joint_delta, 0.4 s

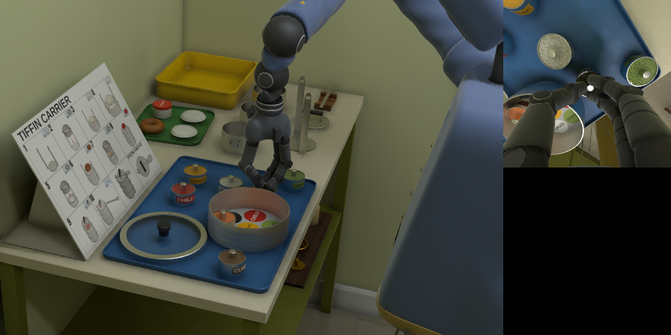R joints 117 33 -112 132 -70 13 -51, 557 -104 62, 0 0 -100, -54 -84 0, 0, tips 0 -12 176, 15 10 178, -15 9 178. Torso joints 556. Camera -228 1413 1011, 42 -77 -47, -86 -50 6

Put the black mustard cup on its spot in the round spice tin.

R511501500502501511501500t500503499i500497499m500497499
